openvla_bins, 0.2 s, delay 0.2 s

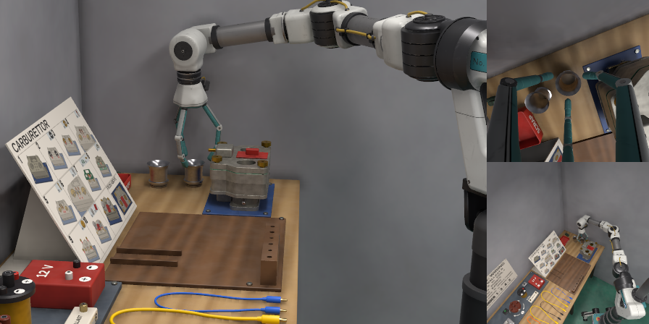R -128 -12 2087, 3 92 39, 58 30 -76, 70, tips 0 -41 200, 36 21 200, -36 21 200. Base. Camera 644, 2 -96 -28

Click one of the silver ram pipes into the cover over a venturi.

128 136 130 128 128 128 93 128 131 128 125 126 128 131 126 128 128 128 128
